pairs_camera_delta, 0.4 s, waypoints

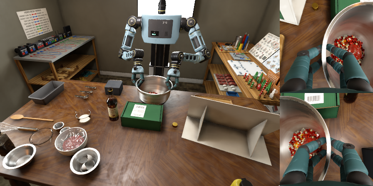R -14 -58 1091, 0 100 6, -97 -2 23, 0, tips 18 -7 131, 19 5 131, -19 6 130, -19 -6 131. L 215 -34 1055, -19 98 10, -97 -20 11, 0, tips 19 6 131, 19 -7 131, -19 -6 131, -19 6 130. Base. Camera 1581, -1 -83 -56

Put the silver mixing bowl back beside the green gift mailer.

R: position x=+0 y=+0 z=+0 rotation rx=+0.0 ry=+0.0 rz=-0.1 grip=+6 thumb thumb_x=+0 thumb_y=-6 thumb_z=+0 index index_x=+0 index_y=+6 index_z=+0 middle middle_x=+0 middle_y=+6 middle_z=+0 ring ring_x=+0 ring_y=-6 ring_z=+0 | L: position x=+0 y=+0 z=+0 rotation rx=+0.1 ry=+0.0 rz=+0.0 grip=+6 thumb thumb_x=+0 thumb_y=+6 thumb_z=+0 index index_x=+0 index_y=-5 index_z=+0 middle middle_x=+0 middle_y=-6 middle_z=+0 ring ring_x=+0 ring_y=+6 ring_z=+0 | base forward=+0 left=+0 turn_left=+0.0
